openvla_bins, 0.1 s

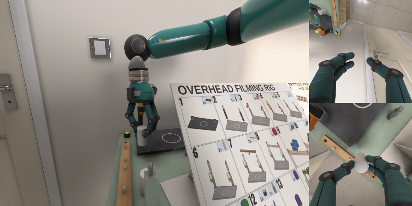R -40 83 353, 3 98 18, 85 7 -53, 23, tips 0 -20 145, 12 19 147, -12 20 146. L -336 -305 184, -15 82 55, -93 7 -35, 28, tips 0 23 145, 12 -22 147, -12 -22 147. Base. Head -46 11. Camera 267, 0 -98 -18

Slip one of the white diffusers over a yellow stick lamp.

127 108 131 128 128 128 17 128 128 128 128 128 128 128 128 128 128 128 128 128 128 128 56 128 128 128 128 128 128 128 128 128 128 128 128 128 128
